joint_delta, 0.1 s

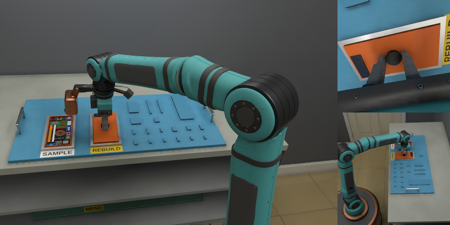R joints -38 2 105 0 72 -56, 542 374 36, 0 1 -100, -100 -7 0, 32. Camera -384 334 710, 82 -17 -55, -15 -99 8

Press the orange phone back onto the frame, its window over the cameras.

R500499496499507500500
